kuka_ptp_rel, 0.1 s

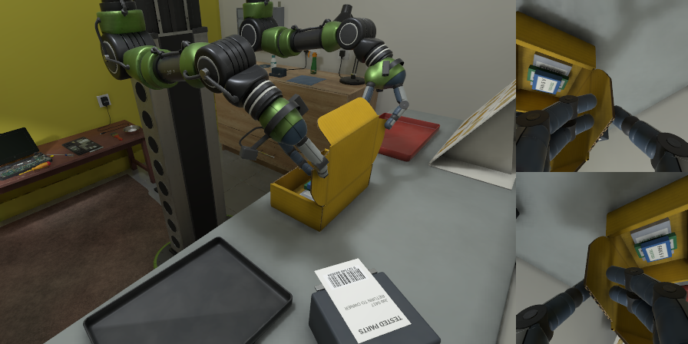R joints 2 -7 106 10 -44 -148, 554 -152 164, 32 48 -82, -90 42 -10, 11, tips 0 -14 145, 12 13 147, -12 14 147. L joints -3 -6 106 5 -45 -143, 556 126 164, 30 -48 -82, 91 41 9, 12, tips 0 15 145, 12 -14 147, -12 -15 146. Torso joints 772. Base. Camera 794 -556 435, -59 62 -52, 74 68 -3

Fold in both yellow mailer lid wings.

R: PTP_REL {A1 -0.89, A2 -0.94, A3 0.79, A4 -3.26, A5 0.49, A6 4.37}
R: GRIP(2.6)
R: SET_thumb({thumb_x 0.0, thumb_y 1.1, thumb_z 0.0})
R: SET_index({index_x 0.0, index_y -1.5, index_z 0.1})
R: SET_middle({middle_x 0.0, middle_y -1.4, middle_z -0.1})
L: PTP_REL {A1 -0.90, A2 -0.98, A3 0.84, A4 -3.28, A5 0.42, A6 4.34}
L: GRIP(4.1)
L: SET_thumb({thumb_x 0.0, thumb_y -1.1, thumb_z 0.0})
L: SET_index({index_x 0.0, index_y 1.4, index_z 0.0})
L: SET_middle({middle_x 0.0, middle_y 1.2, middle_z 0.0})
